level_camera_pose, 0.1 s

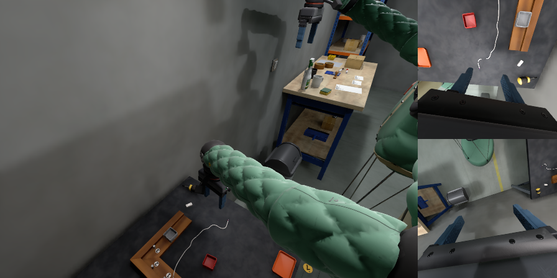R 391 171 914, 0 100 0, -67 0 -74, 110. L 20 609 477, 1 100 0, -70 0 71, 63. Camera 789, 0 58 81, 100 0 0
R598543478500600500433500426110 L505652369501600500430500571063

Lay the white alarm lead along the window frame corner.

L504665370500600500436500577063
